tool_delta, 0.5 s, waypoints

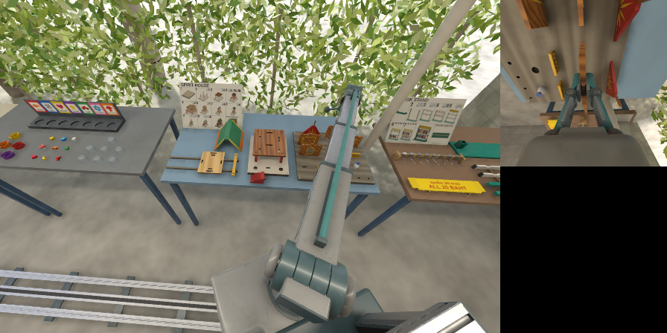R 507 757 878, 0 100 0, 7 0 100, 6. Base. Camera 909, 0 79 61, 100 0 0

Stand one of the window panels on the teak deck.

R620487448500500548494 B500501500
